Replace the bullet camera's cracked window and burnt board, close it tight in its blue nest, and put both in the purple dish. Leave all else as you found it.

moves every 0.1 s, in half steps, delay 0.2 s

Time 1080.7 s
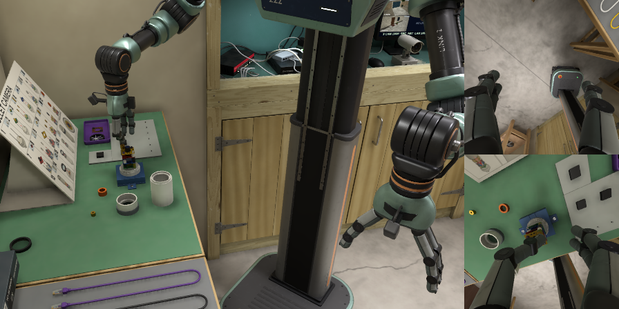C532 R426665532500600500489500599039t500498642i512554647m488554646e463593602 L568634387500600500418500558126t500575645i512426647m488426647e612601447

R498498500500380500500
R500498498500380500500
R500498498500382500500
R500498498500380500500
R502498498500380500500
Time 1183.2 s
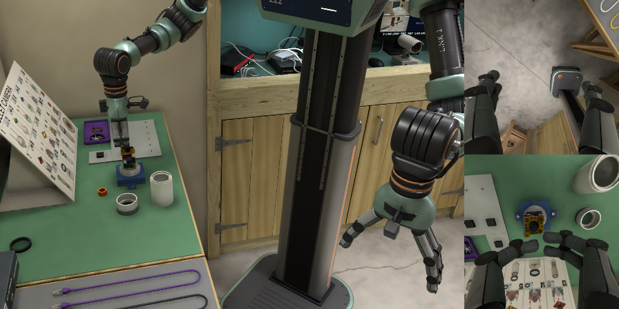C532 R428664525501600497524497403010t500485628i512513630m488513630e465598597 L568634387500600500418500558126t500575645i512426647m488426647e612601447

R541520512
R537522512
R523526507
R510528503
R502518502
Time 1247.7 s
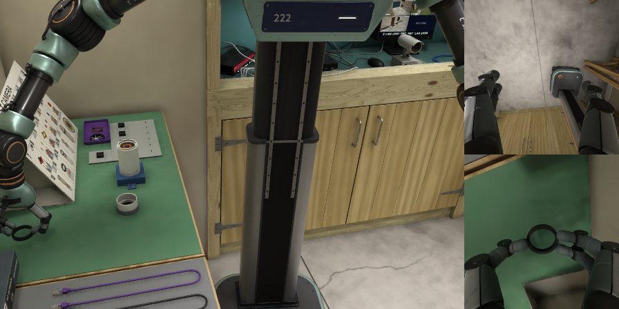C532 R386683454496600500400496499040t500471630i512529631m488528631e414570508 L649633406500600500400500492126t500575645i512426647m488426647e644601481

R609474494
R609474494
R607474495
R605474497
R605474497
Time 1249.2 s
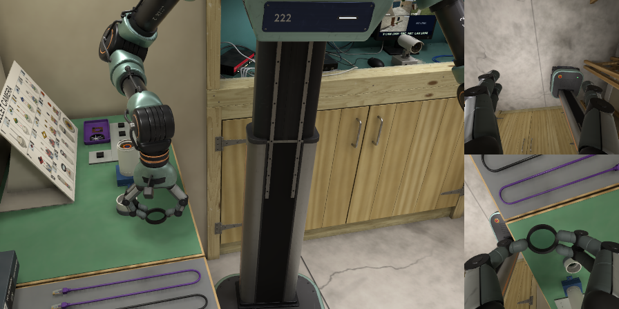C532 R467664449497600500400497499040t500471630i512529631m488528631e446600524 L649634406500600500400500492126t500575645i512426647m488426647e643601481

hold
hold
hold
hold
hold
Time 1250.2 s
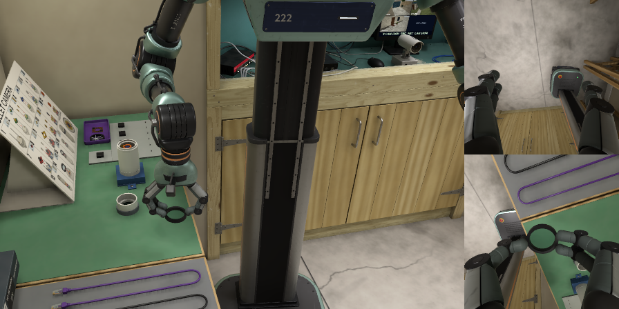C532 R473663449497600500400497499040t500471630i512529631m488528631e453604525 L649634406500600500400500492126t500575645i512426647m488426647e644601481

B499500497
B497501489
R500498504 B494503477
B491505464
B488506452
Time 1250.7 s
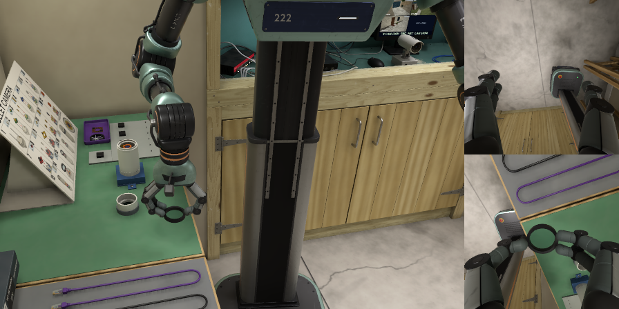C532 R472663451497600500400497501040t500471630i512529631m488528631e454604529 L647634405500600500400500494126t500575645i512426647m488426647e643601479

B485507441
B483508432
B482509426
B481510421
B480510421
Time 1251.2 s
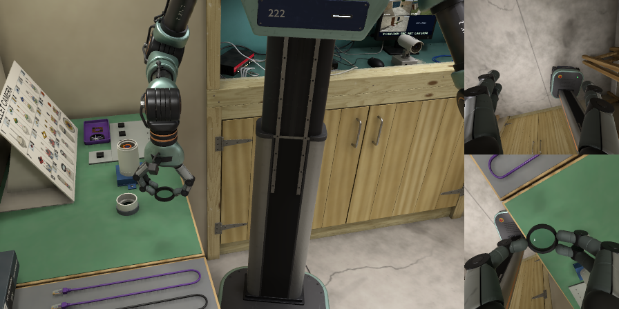C532 R463663474497600501402497521040t500471630i512529631m488528631e461604557 L625634394500600500401500514126t500575645i512426647m488426647e635601467

B480510418
B481510421
B482510425
B483509433
B485507440
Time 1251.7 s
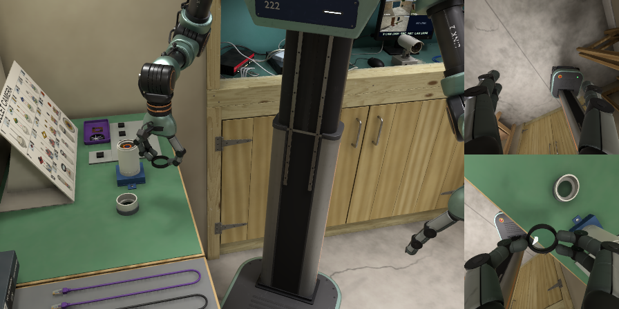C532 R458663509497600502412497547040t500471630i512529631m488528631e480604588 L591633387500600500409500541126t500575645i512426647m488426647e621601453

B487506448
B490505460
B493503472
B497501486
hold
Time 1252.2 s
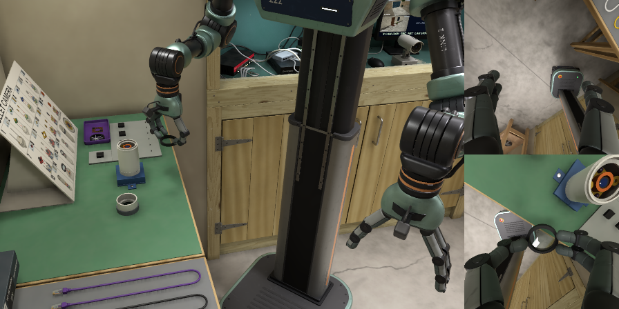C532 R460663532498600502422497563040t500471630i512529631m488528631e495604604 L568634387500600500418500558126t500575645i512426647m488426647e611601448

hold
hold
hold
hold
hold
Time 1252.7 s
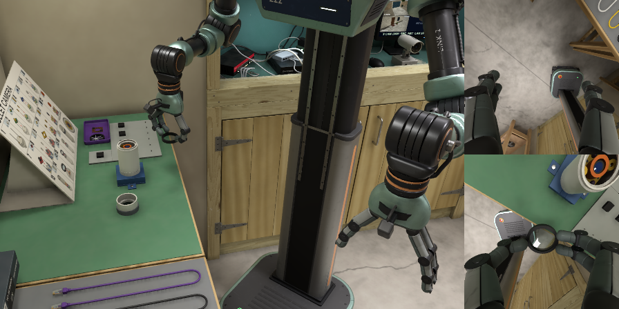C532 R460663534498600502423497564040t500471630i512529631m488528631e495604605 L566634387500600500419500559126t500575645i512426647m488426647e611601447

hold
hold
R496498500
R478494498
R454490495
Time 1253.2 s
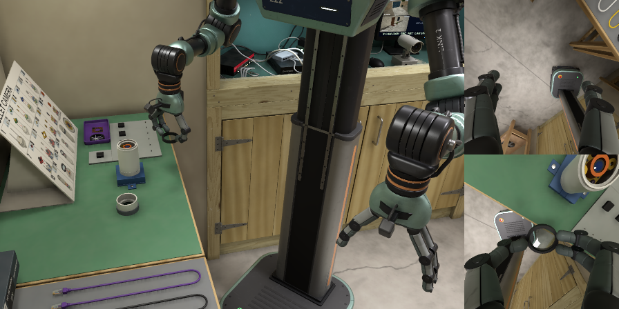C532 R461663534498600502423497564040t500471630i512529631m488528631e495604605 L567634387500600500419500559126t500575645i512426647m488426647e611601447

R429490490
R411492486
R405498486
R409504486500498500500
R427506490
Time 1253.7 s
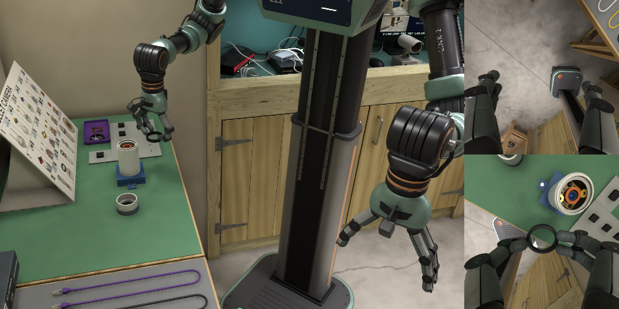C532 R445661531498600502423497564040t500471630i512529631m488528631e476600602 L566634387500600500419500559126t500575645i512426647m488426647e611601447

R447504492
R474502497498500502500
hold
hold
hold
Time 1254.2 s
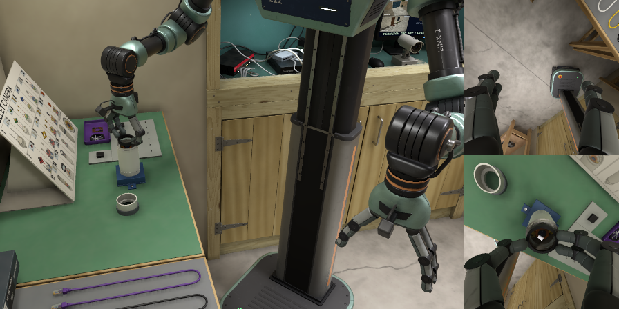C532 R430663529498600502423497564040t500471630i512529631m488528631e469599598 L566634387500600500419500559126t500575645i512426647m488426647e611601447

hold
hold
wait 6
R502496502
hold
hold
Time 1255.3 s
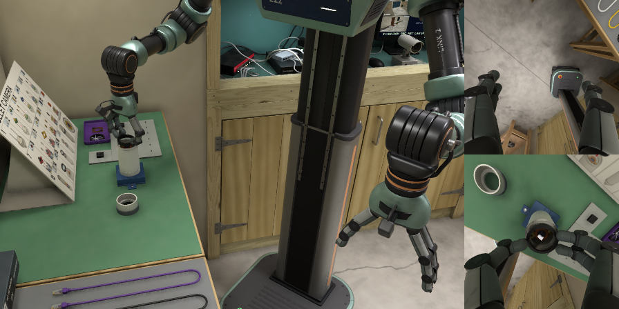C532 R430663529498600502423497564040t500471630i512529631m488528631e469599598 L566634387500600500419500559126t500575645i512426647m488426647e611601447

hold
R502502502498500498500
R504504502495500493500
R504506502493500493500t500504498m500498500
R502506502
R502506502
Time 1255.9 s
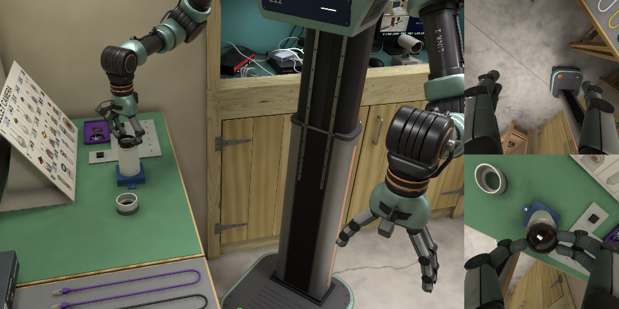C532 R430663529500600500423501564040t500471630i512529631m488528631e468598600 L566634387500600500419500559126t500575645i512426647m488426647e611601447

R502504502
R502504502
R502504500
R502506500
R500496502
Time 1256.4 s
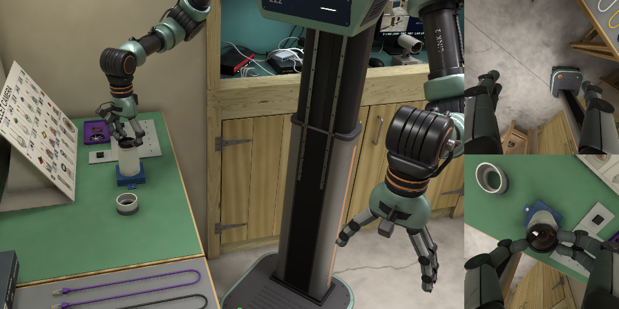C532 R430665529501600498423502563040t500472630i512529631m488528631e468598600 L566634387500600500419500559126t500575645i512426647m488426647e611601447

hold
hold
hold
hold
hold
R502494500
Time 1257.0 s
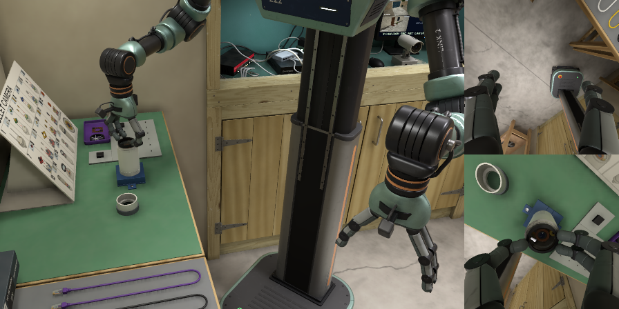C532 R430665529501600498423502564040t500472630i512529631m488528631e468598600 L566634387500600500419500559126t500575645i512426647m488426647e611601447

R502490500
hold
hold
R502498502
hold
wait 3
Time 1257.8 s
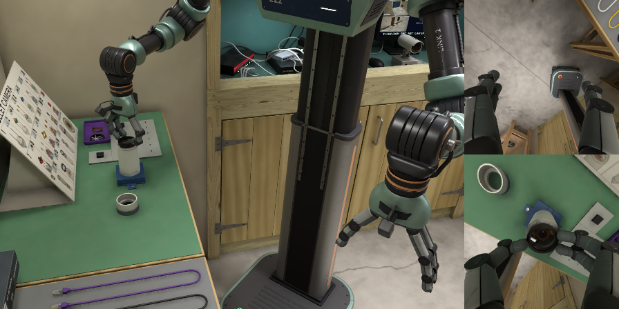C532 R431664529501600498423502564040t500472630i512529631m488528631e467598600 L566634387500600500419500559126t500575645i512426647m488426647e611601447

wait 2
R502498502500500502500
R502498502501500508500
R502498502501500508500
R502500502
R502502502
R502504502
R502504502
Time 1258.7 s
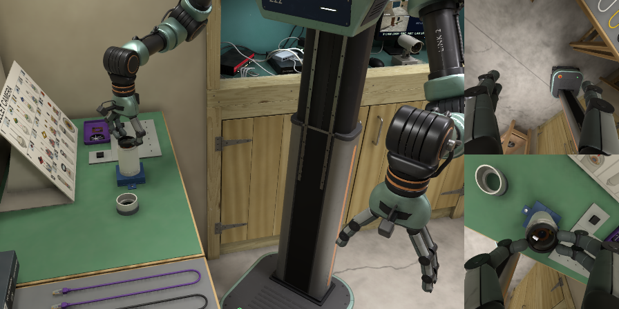C532 R430664529497600499423499564040t500472630i512529631m488528631e469598600 L566634387500600500419500559126t500575645i512426647m488426647e611601447

R502506502
R502506502
R502506500
R502496502
hold
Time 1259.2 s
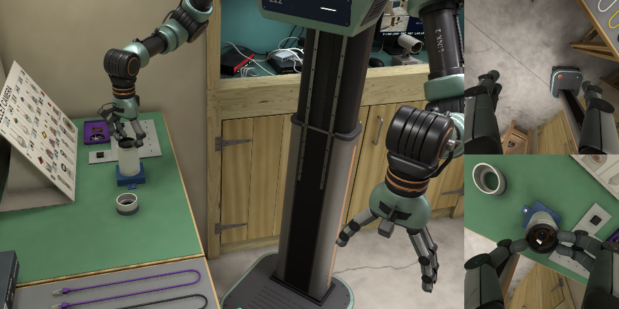C532 R431666529497600499423498564040t500472630i512529631m488528631e470599600 L566634387500600500419500559126t500575645i512426647m488426647e611601447

hold
hold
hold
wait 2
R502494500
R502488500
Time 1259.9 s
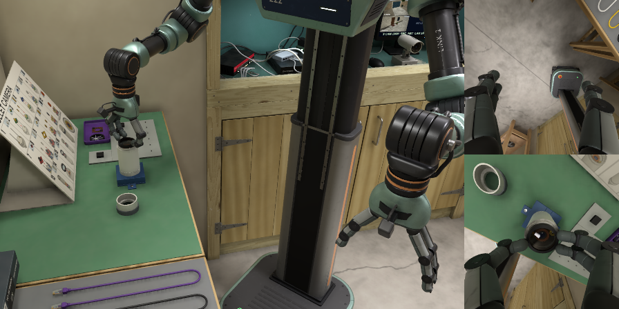C532 R431665529497600499423499564040t500472630i512529631m488528631e470599600 L566634387500600500419500559126t500575645i512426647m488426647e611601447

hold
Rt500503499m500497498
hold
hold
hold
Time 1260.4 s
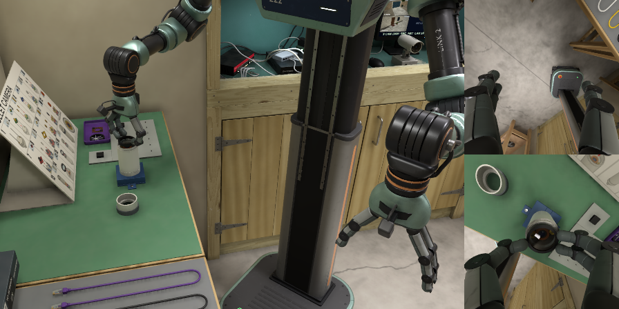C532 R431664529497600499423499564040t500471630i512529631m488528631e469598600 L566634387500600500419500559126t500575645i512426647m488426647e611601447

hold
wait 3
R500498502498500502500
R500498502494498501500
R502500502492498499500
R502500502496500500500
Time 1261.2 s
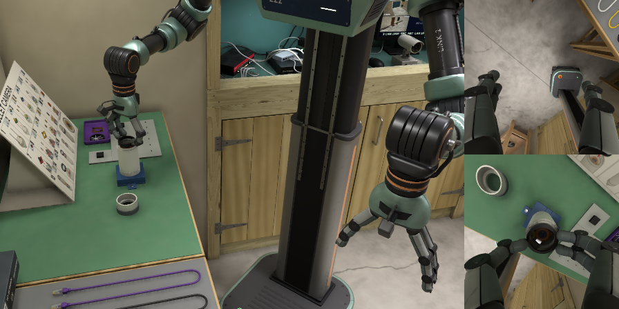C532 R430664529497600497423499563040t500471630i512529631m488528630e469597601 L566634387500600500419500559126t500575645i512426647m488426647e611601447

R502502502
R500502500
R500504500
R502506502
R502506502
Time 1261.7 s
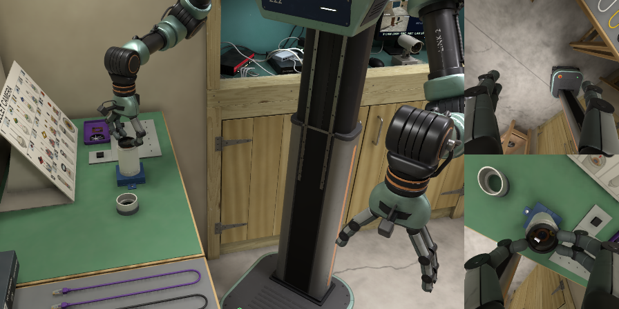C532 R430665529497600495423500563040t500471630i512529631m488528630e469597602 L566634387500600500419500559126t500575645i512426647m488426647e611601447

R502498502
hold
hold
hold
hold
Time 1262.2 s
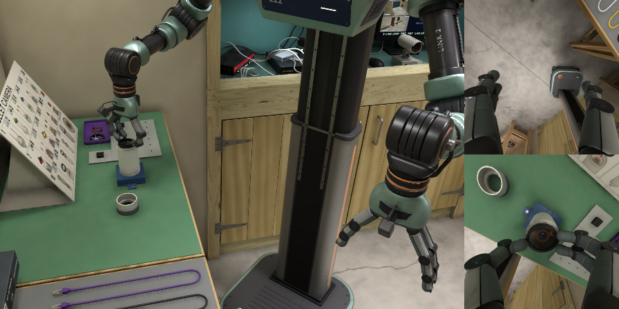C532 R430665529497600495423500563040t500471630i512529631m488528630e469597602 L566634387500600500419500559126t500575645i512426647m488426647e611601447

hold
R502492502
R502488502
R502490502i500496498m500498500
hold
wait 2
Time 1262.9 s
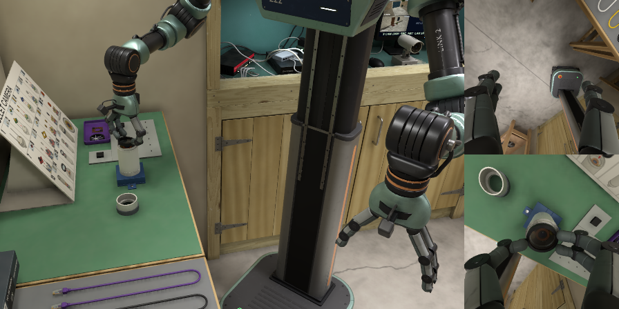C532 R431664529497600495423500563040t500471630i512529631m488528630e468596602 L566634387500600500419500559126t500575645i512426647m488426647e611601447

hold
hold
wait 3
R500498502513500491500
R500498502524500482500
R500496498520500484500
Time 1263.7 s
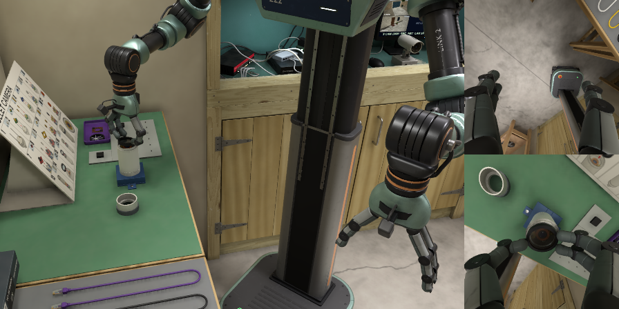C532 R431664530499600498423500563040t500471630i512529630m488528631e468598600 L566633387500600500419500559126t500575645i512426647m488426647e611601447

hold
hold
hold
hold
hold
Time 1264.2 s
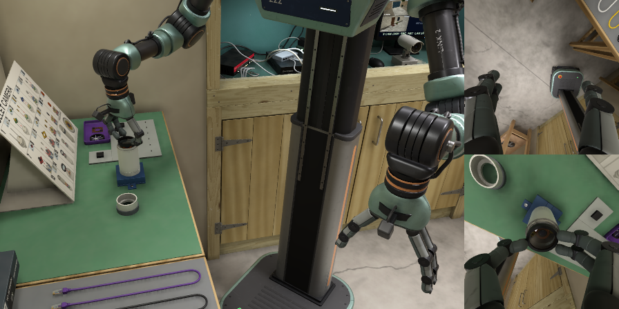C532 R431664529506600507423500563040t500471630i512529630m488528631e468601593 L566634387500600500419500559126t500575645i512426647m488426647e611601447

R500500502502500500500
hold
hold
hold
hold
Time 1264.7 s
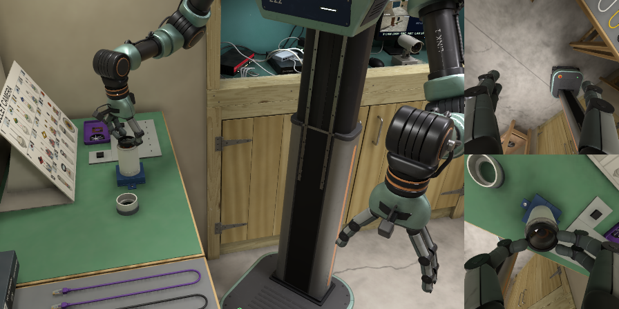C532 R430664529506599508423499563040t500471630i512529630m488528631e468602593 L566634387500600500419500559126t500575645i512426647m488426647e611601447

hold
R502498500
R502500500
hold
R500502500
R502504500
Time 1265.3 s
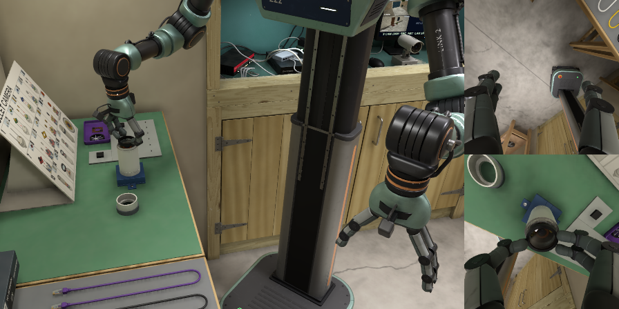C532 R431664529506600508423499563040t500471630i512529630m488528631e468602593 L566634387500600500419500559126t500575645i512426647m488426647e611601447

R502506502
R502506502
R502506502
R502504500
hold
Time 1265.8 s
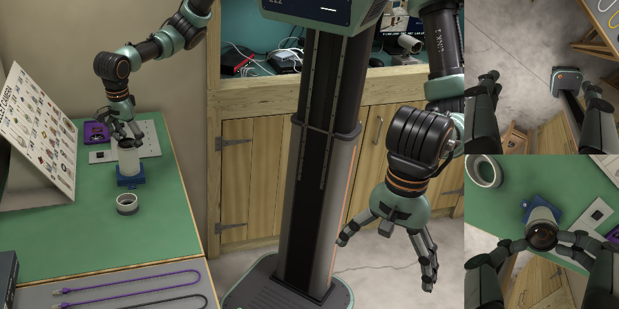C532 R431666529506600508423499563040t500471630i512529630m488528631e469603592 L566634387500600500419500559126t500575645i512426647m488426647e611601447

R500500502
R500500502
Ri500497500
R502498502
hold
hold
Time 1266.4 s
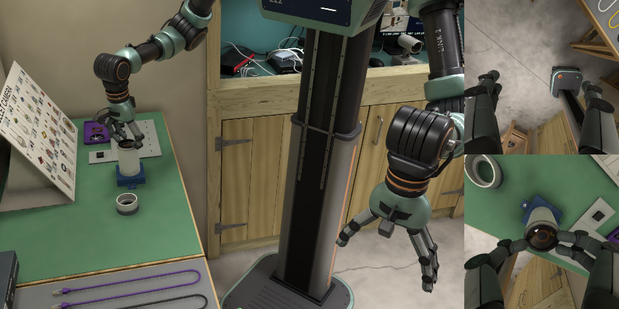C532 R431666529506600508423499563040t500471630i512529631m488528631e469603592 L566634387500600500419500559126t500575645i512426647m488426647e611601447

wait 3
Rt500502499i500498499m500499499
R502500502500498500500t500501500i500499500m500499500
Rt500499500i500501500m500501500
R502498502500502500500t500497500i500503500m500503500
Ri500504501m500504500
R500496502t500497500i500503500
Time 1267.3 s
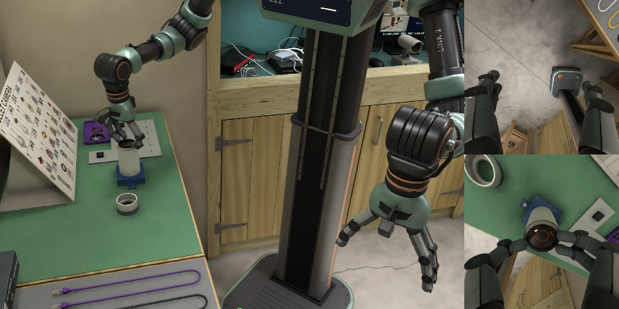C532 R431666529506600508422499563041t500470630i512529631m488528631e470603592 L566634387500600500419500559126t500575645i512426647m488426647e611601447

R500480500i500501500
R500462500
R502454502
R502460502
R502476502
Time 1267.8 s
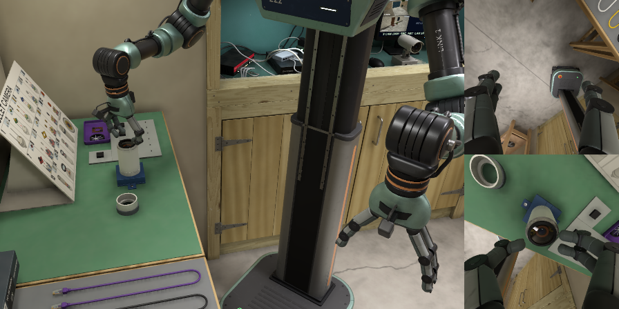C532 R430660529506600508423499564047t500468630i512532631m488531631e467600594 L566634387500600500419500559126t500575645i512426647m488426647e611601447

Rt500500499
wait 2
Rt500498502i500501502m500502502
Rt500490510i500510510m500511510
Rt500477517i500526516m500526516
Rt500464514i500531514m500531514
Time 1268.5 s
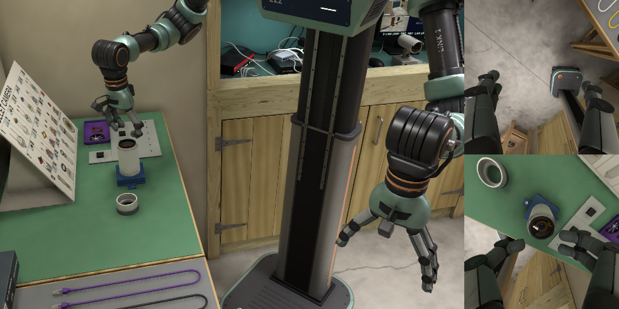C532 R430657529506599508423499564047t500467630i512532631m488532631e465599595 L566634387500600500419500559126t500575645i512426647m488426647e611601447

Ri500527507m500527507
Rt500481500
Rt500491498i500510499m500510499
Ri500505499m500505499
hold
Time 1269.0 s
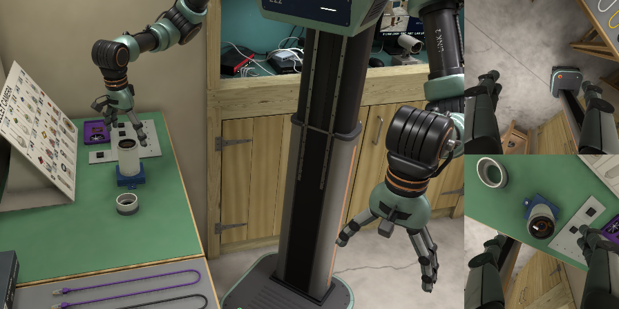C532 R430658529506599508423499564124t500428646i512570648m488570647e465599595 L566634387500600500419500559126t500575645i512426647m488426647e611601447

Rt500499500
R503498492498490500500t500511500i500492500m500492500
R507498477498470502500t500513500i500488500m500488500
R508498461498450502500t500512500i500489500m500489500
R510498447496432502500t500508499i500490499m500489499
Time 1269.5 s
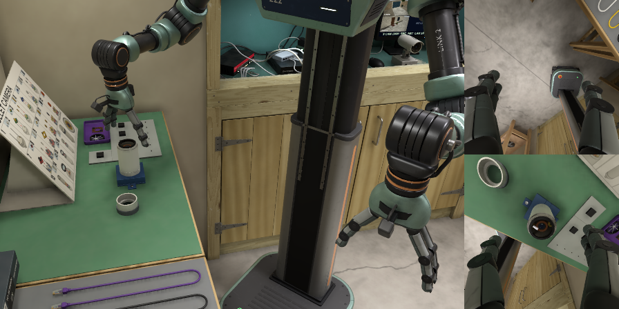C532 R431658528505600508420500560121t500431646i512569647m488569647e466601593 L566634387500600500419500559126t500575645i512426647m488426647e611601447

R511508439496424502500t500506500i500490500m500489500
R511524439496422502500t500506500i500489500m500489500
R510538443496426502500t500506500i500488500m500488500
R510546447494430499500t500507500i500490500m500495500
R510550447494430499500t500507500i500496500m500495500
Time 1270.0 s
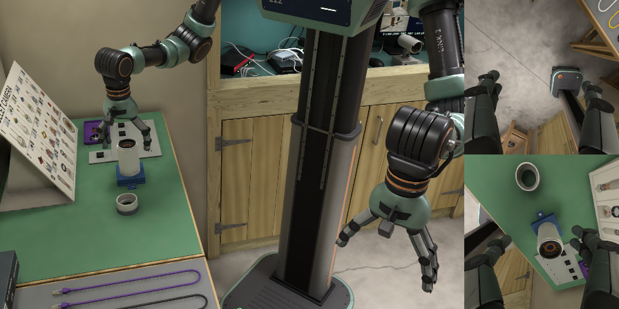C532 R432660515500600506400500509094t500443646i512554647m488553647e474609579 L566634387500600500419500559126t500575645i512426647m488426647e611601447

R510552447496430500500t500508500i500497500m500497500
R510550447496432500500t500498500
R508550447496432498500t500500501i500495500m500495500
R507546452496438498500t500503500i500499500m500499500
R506536464496450500500t500503500i500499500m500499500
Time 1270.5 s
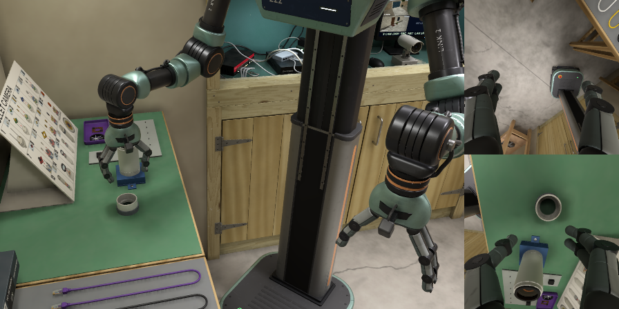C532 R435674499499600502417500445077t500450646i512545647m488545647e483614561 L566634387500600500419500559126t500575645i512426647m488426647e611601447

R504522478496468500500t500506500i500497500m500497500
R501508492498486500500t500500499i500501500m500500499
Rt500502500m500501500
R502498502
R502498502t500501500
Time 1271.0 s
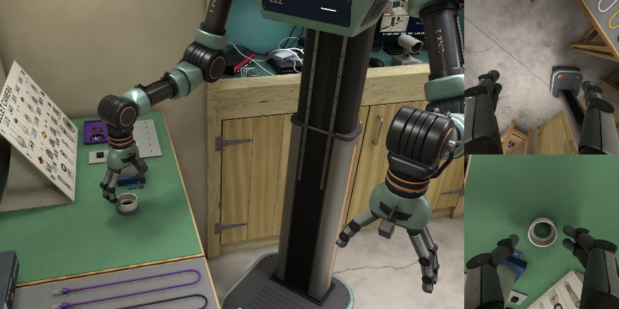C532 R436681492500600500438500422071t500454646i512542647m488542646e484613555 L567634387500600500419500559126t500575645i512426647m488426647e611601447

R502498502500500500500
hold
hold
R498514504
R496530504
R498536504
